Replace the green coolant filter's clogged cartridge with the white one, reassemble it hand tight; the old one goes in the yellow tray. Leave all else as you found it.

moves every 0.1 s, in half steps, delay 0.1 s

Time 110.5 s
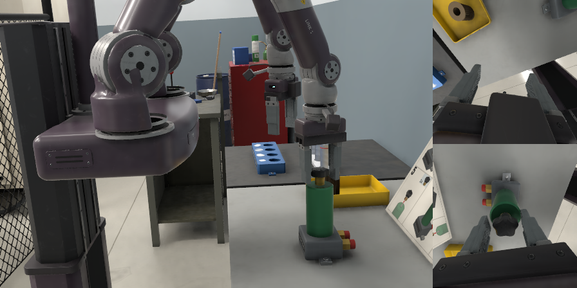C515 R550587483500600500406500465054e516471466 L540571540500600500442500419082e507452536

R498500500498416500500
R498500500500446500472
R499498498500476500500
R499498498
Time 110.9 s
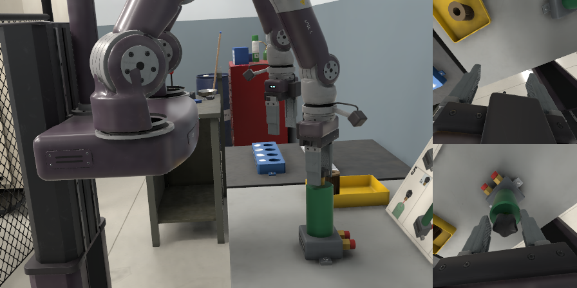C515 R550587483500600500445499416038e516471466 L540571540500600500442500419082e507452536

hold
R499498498500518498500
R499498498500546498500
R499498496500576498500
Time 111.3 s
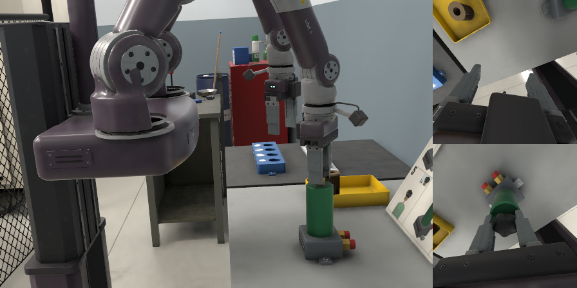C515 R550587483500600499443499418037e516471466 L540571540500600500442500419082e507452536

R499498496500600498500
R499498496500612498500
R497498495502618499500
R497498495502618499500
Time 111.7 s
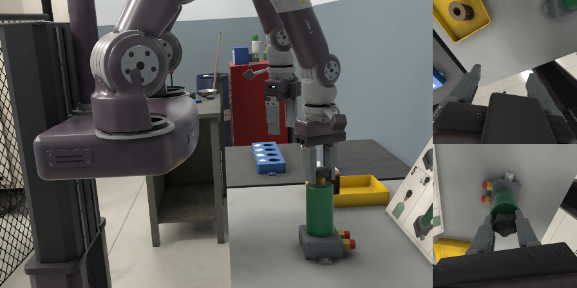C515 R550587483499600499404499473037e516471466 L540571540500600500442500419082e507452536

R497498495500618498500
R497498495500618500500
R497498495500618500500
R497498495500616498500
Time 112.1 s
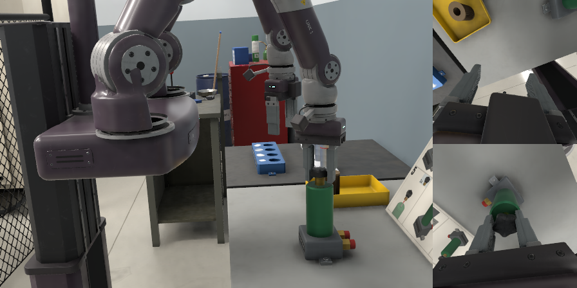C515 R550587483499600500418500557037e516471465 L540571540500600500442500419082e507452536

R495498495500616498500
R495498497502618500500
R495498497502618500500
R495498497502616500500
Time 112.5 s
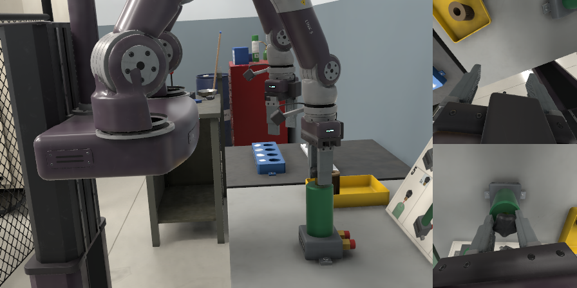C515 R550587483499600500492500600037e516471465 L540571540500600500442500419082e507452536

R495498497502616499500
R495498497502618499500
R494498499502618500500
R496498499502600499500
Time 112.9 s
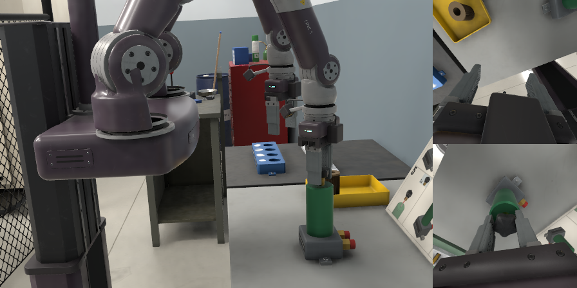C515 R550587483500600500571500570037e516471465 L540571540500600500442500419082e507452536

R496498499500566498500
R497498497500546498500
R497498497500546498500
R497498497500550498500
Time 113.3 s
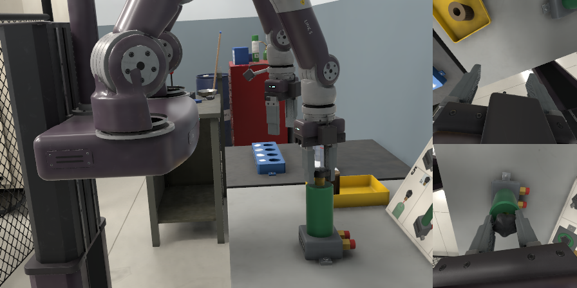C515 R550587483500600500598500521037e516471465 L540571540500600500442500419082e507452536

R496498499500554498500
R497498497500542500500
R497498497500524500500
hold
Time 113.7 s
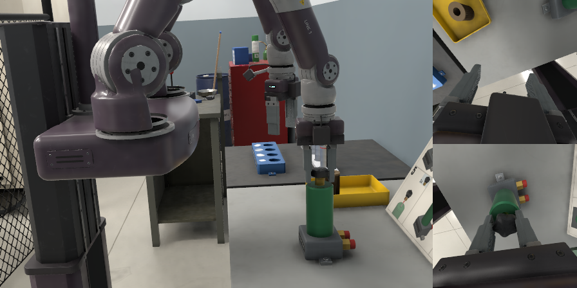C515 R550587483500600500599500489037e516471466 L540571540500600500442500419082e507452536

hold
R497498497500506500533
hold
hold
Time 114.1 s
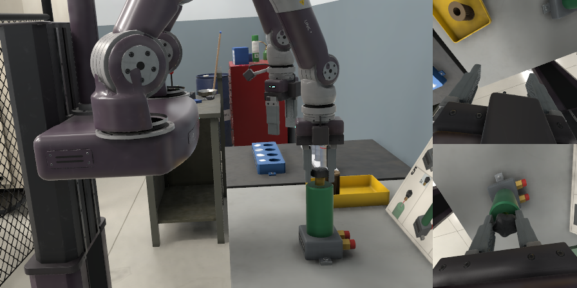C515 R550587483500600500599500487042e516471465 L540571540500600500442500419082e507452536

hold
R498494500
R498476500500504498500
R497454497500506498500
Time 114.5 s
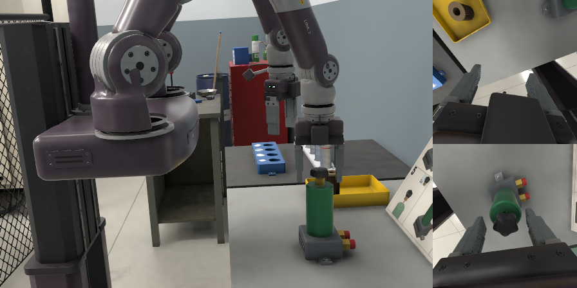C515 R550587483500600500599500485070e516471465 L540571540500600500442500419082e507452536

R492430484500510500500
R486418466500514500500
R479426443500516500500
R471444425500514502500
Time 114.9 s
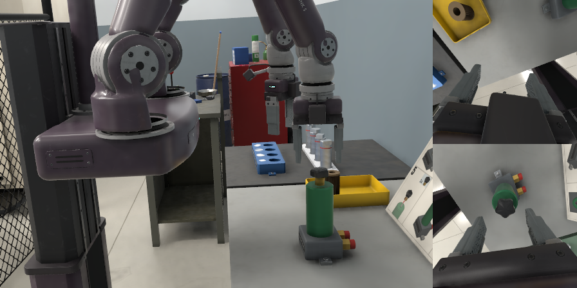C515 R548574480501600500597499477070e509461460 L540571540500600500442500419082e507452536

R467462414500514502500
R468478412500514502500
R473488426498512501500
R478494445498508501500
